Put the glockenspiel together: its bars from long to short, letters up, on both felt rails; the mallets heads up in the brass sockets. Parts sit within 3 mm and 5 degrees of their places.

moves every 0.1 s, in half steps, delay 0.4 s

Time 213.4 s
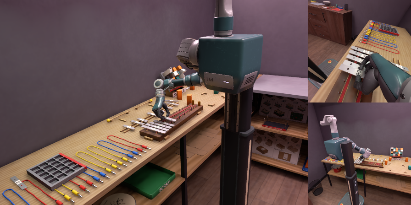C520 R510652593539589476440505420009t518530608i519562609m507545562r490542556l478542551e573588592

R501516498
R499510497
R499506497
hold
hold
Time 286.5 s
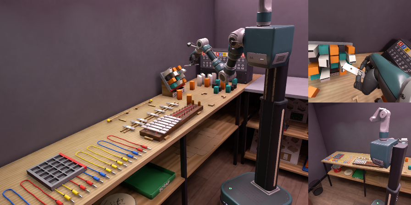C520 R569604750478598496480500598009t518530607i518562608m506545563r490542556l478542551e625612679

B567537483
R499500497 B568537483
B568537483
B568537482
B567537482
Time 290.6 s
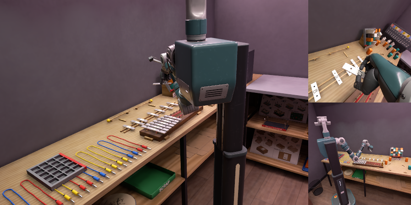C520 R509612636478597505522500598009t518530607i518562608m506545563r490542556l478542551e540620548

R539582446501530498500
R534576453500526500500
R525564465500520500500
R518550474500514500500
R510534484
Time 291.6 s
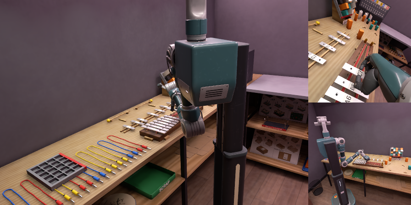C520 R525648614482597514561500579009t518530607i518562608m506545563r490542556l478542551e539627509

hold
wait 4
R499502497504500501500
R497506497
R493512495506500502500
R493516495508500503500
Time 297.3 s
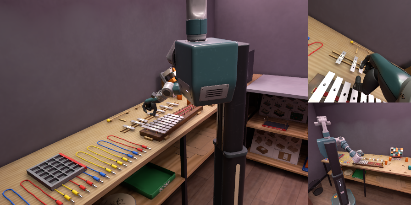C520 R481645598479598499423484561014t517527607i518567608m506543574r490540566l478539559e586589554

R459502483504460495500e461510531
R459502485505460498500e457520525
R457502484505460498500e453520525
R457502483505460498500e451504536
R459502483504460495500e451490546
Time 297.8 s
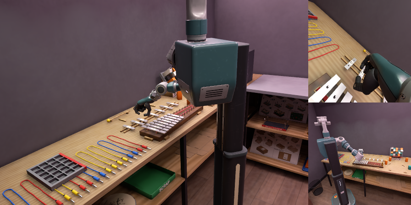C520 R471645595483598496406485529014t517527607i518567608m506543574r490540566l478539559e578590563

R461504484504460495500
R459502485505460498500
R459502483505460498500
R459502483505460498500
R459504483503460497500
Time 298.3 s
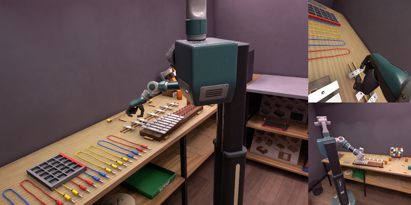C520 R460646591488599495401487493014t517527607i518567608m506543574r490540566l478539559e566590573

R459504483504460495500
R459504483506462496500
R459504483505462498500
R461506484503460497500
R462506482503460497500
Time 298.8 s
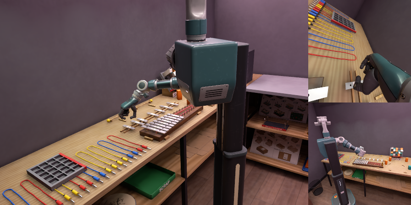C520 R450648588492600495410491457014t517527607i518567608m506543574r490540566l478539559e550589581

R462506482505460498500
R464506483505464498500
R469506487503468497500
R476508489503474497500
R482508491503480499500
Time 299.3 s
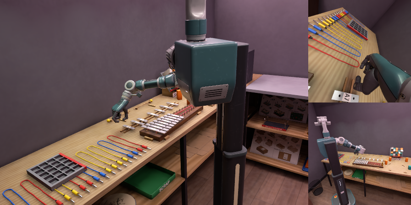C520 R439649584497600497430496428014t517527607i518567608m506543574r490540566l478539559e532587586

R488506492502488501500
R494506494500492500500
hold
R501500498500498500500
hold
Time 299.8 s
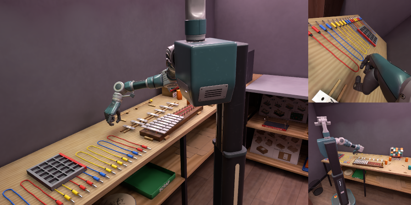C520 R432652582500600500450500413014t517527607i518567608m506543574r490540566l478539559e519587586

hold
hold
hold
R505498498
R507500498
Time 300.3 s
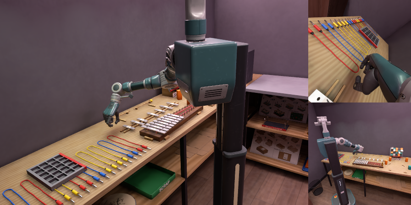C520 R431652581500600500453500412014t517527607i518567608m506543574r490540566l478539559e517587586

hold
R503498499
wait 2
B498498500
B494494498
B487487496
B480481493
B473474491
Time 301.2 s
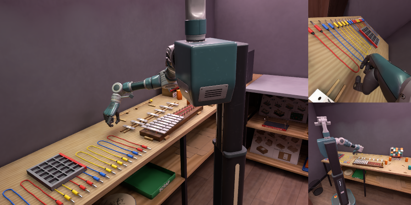C520 R432653581500600500452500412014t517527607i518567608m506543574r490540566l478539559e518587586

B467468488
B462463487
B458460486
B455457485
B453455484
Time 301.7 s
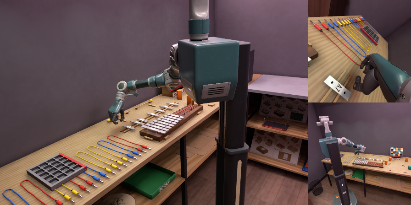C520 R441652595500600500451500413014t517527607i518567608m506543574r490540566l478539559e530587599

B451454484
B451453484
B452454484
B454455484
B456458485
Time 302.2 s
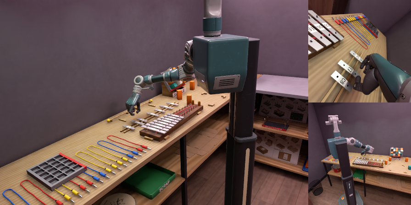C520 R466653626500600500446500416014t517527607i518567608m506543574r490540566l478539559e555587627

B459461487
B464466488
B470471490
B476477492
B483483494
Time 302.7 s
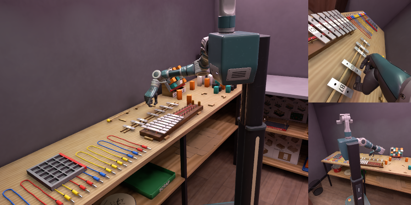C520 R495653659500600500441500419014t517527607i518567608m506543574r490540566l478539559e583587653

B490490496
B496496498
hold
hold
hold
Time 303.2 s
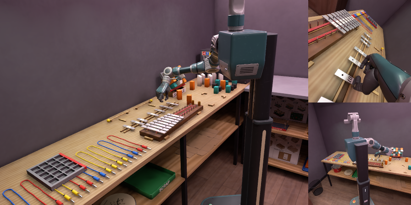C520 R511652675500600500439499421014t517527607i518567608m506543574r490540566l478539559e597587666

hold
hold
hold
hold
hold
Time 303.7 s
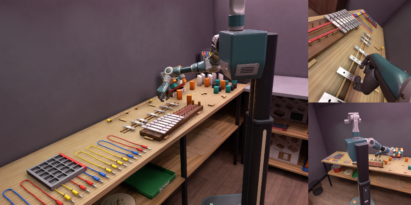C520 R511652676500600500439500421014t517527607i518567608m506543574r490540566l478539559e597587666

R503502499
R504508499
R505516498
R505522498
R504518499
R504510499
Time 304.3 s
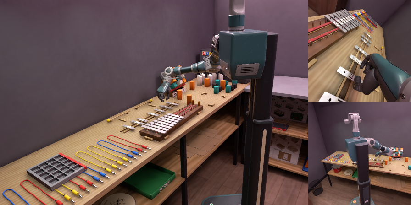C520 R511653676500600500439500421014t517527607i518567608m506543574r490540566l478539559e597587666

hold
R503500499
hold
hold
hold
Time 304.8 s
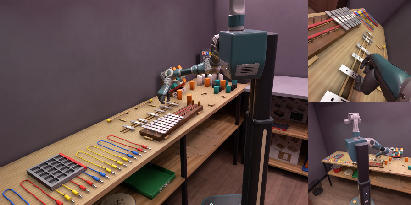C520 R512657676500600500439500421014t517527607i518567608m506543574r490540566l478539559e596589665

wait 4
R501498496
hold
hold
hold
R505504498
R507512498
R510522497
R508526496
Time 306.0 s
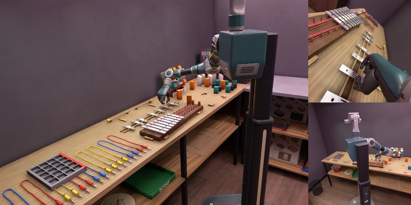C520 R512657676500600500439500421014t517527607i518567608m506543574r490540566l478539559e596589665

R507526498503500499500
R504520499
R503514497
R503508497
hold
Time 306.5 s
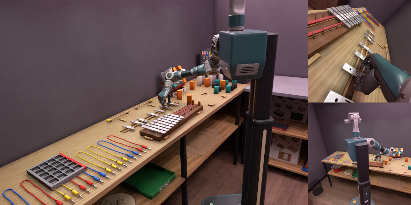C520 R513663676500600500439500421014t517527607i518567608m506543574r490540566l478539559e595592663

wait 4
R501498496t500505500i500495500
R499496496
Ri500495500
Rt500499500i500499500
Rt500500498i500497498m500500499r500500499
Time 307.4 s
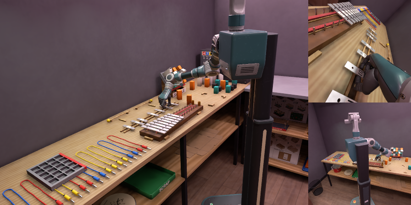C520 R514665676500600501439501421013t517527607i518567608m506543574r490540566l478539559e595593662

Rt500504497i501495497m500500497r500500497l501500497
R503496499t500506497i501494497
R503490499m500500497r500500497
R504482499t501507497i502492497m500500497r500500497l501500498
R506466494m500500497l501500498
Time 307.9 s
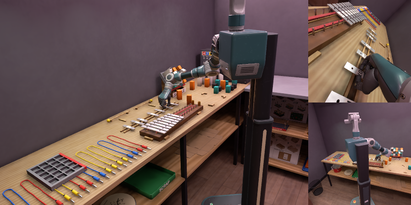C520 R513665676500600501439501421009t517529606i518563608m507543574r490540565l478539559e595592662

R508450484i501492497m500500497r500500497l500500498
R513442458m500500497l500500498
R520446433m500500497r500501497l500500498
R526454410
R530460398m500500497r500501498l500501498e554488498
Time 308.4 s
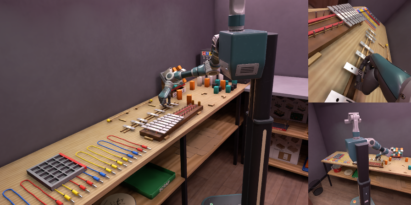C520 R514660675500600501439501421008t518530607i519562608m507543569r490540561l479539555e598590664

R531468390e551490495
R532474388e543496492
R530480387498500499500m500502499r499501499l500501499e536502489
R529484389e527504489
R526492397
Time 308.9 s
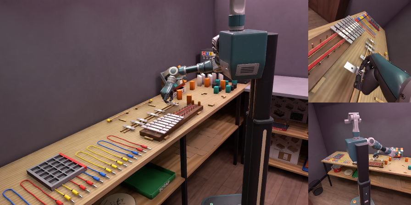C520 R520648655500600501439501421008t518530607i518562608m507544564r490541557l479540552e612585665

R524500409
R519512428
R514520450
R508522473
R504518489
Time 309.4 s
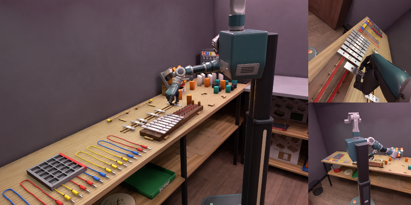C520 R527644627500600501439501421009t518530607i518562608m507545563r490542556l478541551e619587662

R501510498
R501504498
hold
R501500498
hold
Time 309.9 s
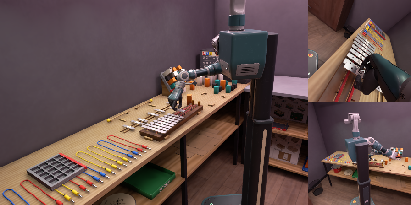C520 R529649618501600500439501421009t518530607i518562608m507545563r490542556l478541551e620589660

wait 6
R501500498
hold
R499500497
hold
R501500498
hold
R503502499498500499500
R503504497497500497500
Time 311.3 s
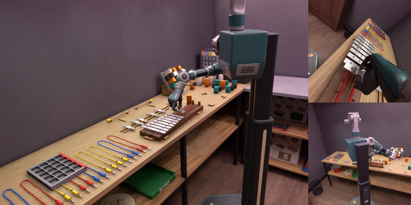C520 R529650618500600500439500421009t518530607i518562608m507545563r490542556l478541551e619590660

R505508498496498494500
R505510498496496494500
R505516498
R503522497499498497500
R503522497t499507497r500501499l500501500
R501518498
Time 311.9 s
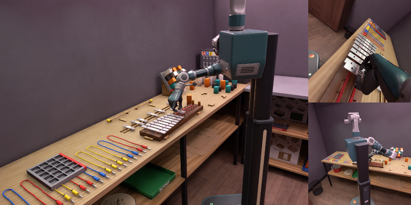C520 R530651618503600498439500420009t518530607i518562608m507545563r490542556l478541551e618590660

R501512498
R501508498
hold
hold
hold
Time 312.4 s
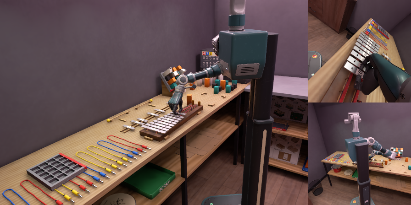C520 R531656618505600497440501420009t518530607i518562608m507545563r490543556l478542551e618591659

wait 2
R503500499500500500500t500503498i501496498
Rt500499500i500499500
Ri500501500
Rt500498500i500502500
Rt500497500i500503500
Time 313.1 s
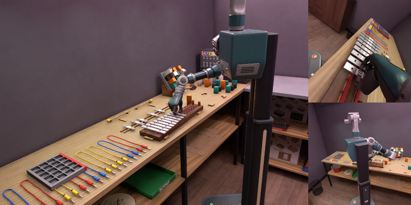C520 R531657618505600497440500420009t518530607i518562608m507545563r490543556l478542551e618592659

Rt500498500
Ri500503500
Ri499502500
R501498498t500499500i499503500
R499492497
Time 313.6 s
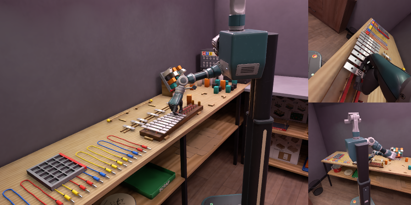C520 R531657618505600497440500420014t518527607i518565608m507545563r490543556l478542551e618592659

R497482497
R492472497m500499503r500499502l500499501
R486466497t500501500m500499506r500498506l501498505
R463470495i500499500m500500506r500498506l501499503
R439482491501500503500m500500506r500497504l501499505
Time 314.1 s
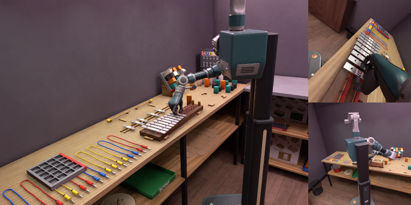C520 R530655618505600497440500420016t518526607i517568608m507545563r490543556l478542551e618591659

R417492489m500499505r500500504l501499504
R404498489501502503500m500499504
R396502488r500501503l500500502
R394506487501502503500e405542468
R394506487l500500501
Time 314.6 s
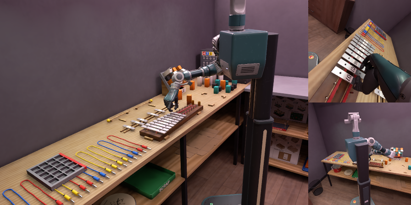C520 R519649617504600497440500420014t518527607i517567608m507544572r490539563l479540557e607592661

R397508486503500503500m500500501
R398510489502500505500
R400514489
R410514489
R423516489501502503500
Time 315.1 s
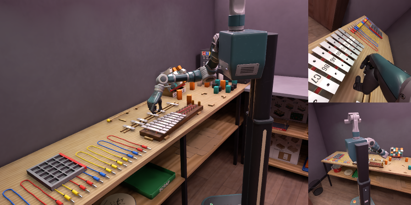C520 R491651615503600499439501420014t518527607i517567608m507544574r490540566l478539559e581602653

R439516491503502503500
R455516495
R474514497501500503500
R486512497
hold
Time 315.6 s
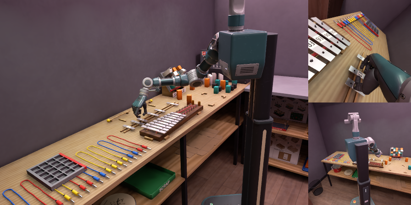C520 R468656613501600500439500421014t518527607i517567608m507543574r490540566l478539559e561604642

hold
hold
hold
hold
hold
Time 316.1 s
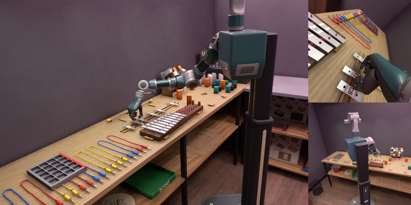C520 R464658613500600500439500421014t518527607i517567608m507543574r490540566l478539559e557604639

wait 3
R503498499
hold
hold
R504504501
R504510501
R503518503
R503524503
R503524503
R503520499
R503512499
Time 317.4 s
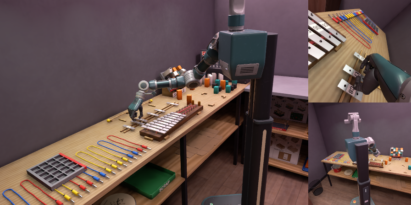C520 R464660614500600500439500421014t518527607i517567608m507543574r490540566l478539559e557604639

R503506499
R503502499
hold
hold
Rt500500499
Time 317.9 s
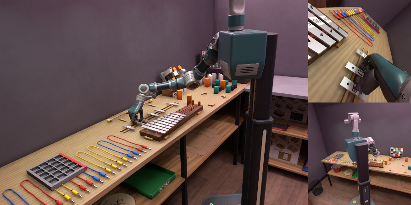C520 R464665614500600500439500421014t518527607i517567608m507543574r490540566l478539559e557605638

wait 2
R501498498t500505500i501495500
R501496496
Ri501495500
Rt500498500i500499500
Rt500500498i500497498m500500499
Rt500503498i500495497m500500497r500500497l500500498
R501498498t500507498i501493497l501500497
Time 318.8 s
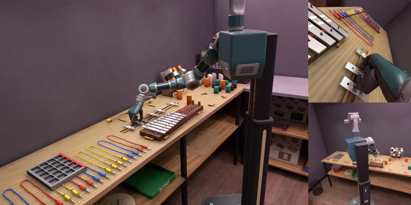C520 R464665614500600500439500421008t518530607i518564608m507543574r490540566l478539559e557605637

R503492499m500500497r500500497
R504482499t500507497i501492497m500500497r500500497l501501498
R508466501m500500497l501500498
R518452502m500500497r500500497l500500498
R545448505
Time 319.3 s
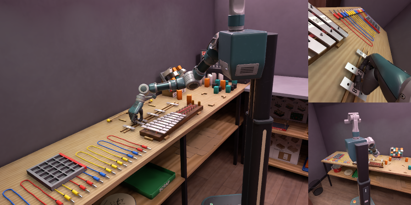C520 R464665614500600500439500421009t518530607i518562608m507544572r490540563l479540557e557605638

R573452509m500500497r500501497l500500498
R595460513
R605466514m500500497r500501498l500501498
R612472515
R614476515
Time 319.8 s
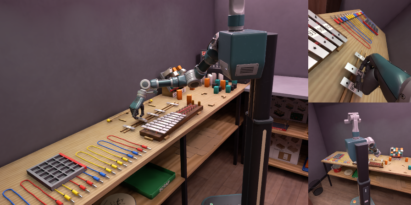C520 R470655615500600500439500421009t518530607i518562608m507544567r490540560l479540554e566603646

R614482515m500501499r500501499l500501499e604464542
R614486515500500500500
R614490515
R614492515r499501499
R605500514
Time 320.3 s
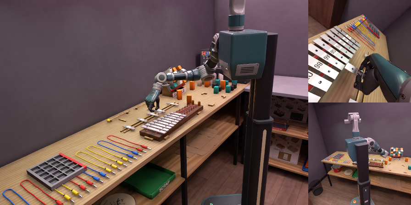C520 R498647619500600500439500421009t518530607i518562608m507544564r490541557l478541552e593596660

R593506512
R573514509
R553522506
R526522503
R509518499501500498500
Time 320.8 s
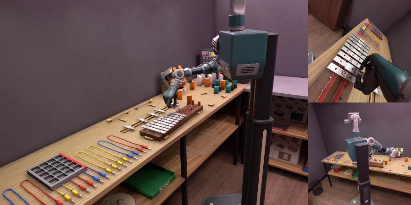C520 R526646623499600500439499421009t518530607i518562608m507545563r490543556l478542551e620586662

R501512498
hold
hold
hold
hold
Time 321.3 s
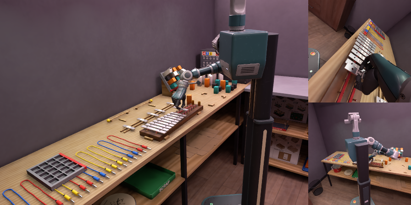C520 R535650624500600500439500421009t518530607i518562608m507545563r490543556l478542551e626585660

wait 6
R499500497
hold
R499500497
hold
hold
R501502498499500497500
R501506498
R498514499497500497500
R501520498497500497500
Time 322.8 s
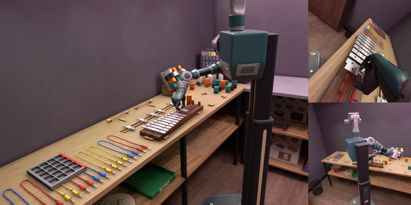C520 R535651624500600500439500421009t518530607i518562608m507545563r490543556l478542551e626586660

R501522498
R501518498
R501514498
R501508498
hold
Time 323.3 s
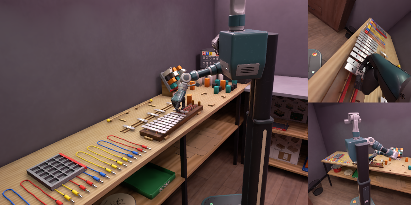C520 R535654624503600498439500421009t518530607i518562608m507545563r490543556l478542551e624587660

R501502498
hold
hold
hold
Rt500504498i501496498
